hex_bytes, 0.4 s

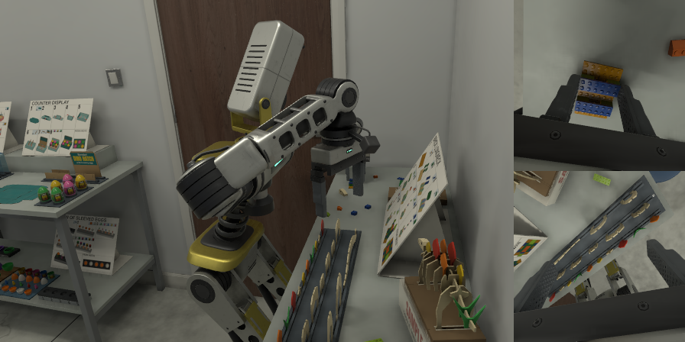R 133 353 758, 0 100 0, -74 0 -68, 110. L 332 626 1538, 1 100 0, 96 -1 -28, 47. Base. Camera 651, -3 34 94, 100 10 0

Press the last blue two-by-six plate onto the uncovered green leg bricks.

8008008008008008000008018107A57F5804802A9F800800800
